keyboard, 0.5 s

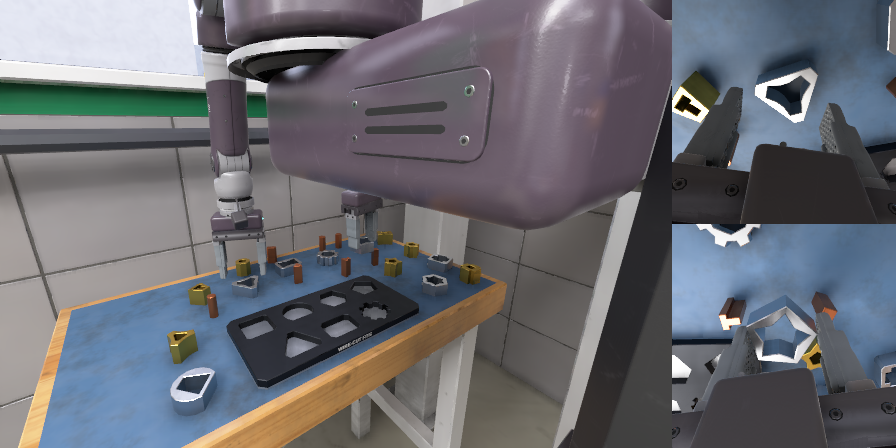R 62 253 695, 3 100 3, 69 -4 72, 54. L -198 278 587, 0 100 0, 99 0 17, 69. Base. Camera 1134, 0 29 96, 100 1 0

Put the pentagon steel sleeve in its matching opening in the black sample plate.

R> a6 f21 s99 k1 q6 j1 x10
